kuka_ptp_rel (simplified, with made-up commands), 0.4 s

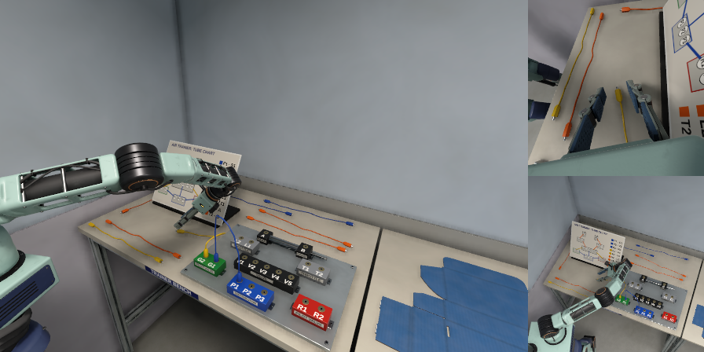R joints 69 76 50 65 -13 81 60, 488 -245 61, 3 71 -71, 100 -3 1, 46. Torso joints 411. Base. Camera -304 -673 617, 91 13 -39, 15 -99 2

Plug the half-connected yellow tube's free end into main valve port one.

PTP_REL {A1 -0.11, A2 0.45, A3 -0.17, A4 -0.34, A5 -0.03, A6 -0.01, A7 -0.32}
GRIP(28.4)
